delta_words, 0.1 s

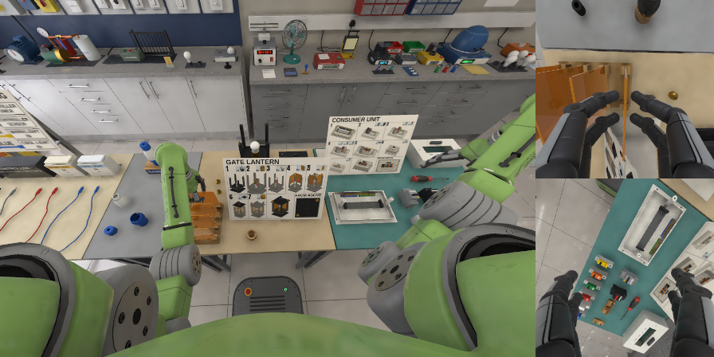R 588 478 322, 0 100 0, -55 0 84, 126, tips 18 -74 147, 18 74 147, -18 74 147, -18 -74 147. L -289 656 357, 0 100 3, -3 -3 100, 15, tips 18 16 147, 18 -15 147, -18 -15 147, -18 16 146. Base. Head -2 56. Camera 795, 0 83 56, 100 0 0

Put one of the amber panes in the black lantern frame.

Rt500500500i500500500m500500500r500500500 L right 0 close 2t500495500i500497500m500497501r500501500 B500500500
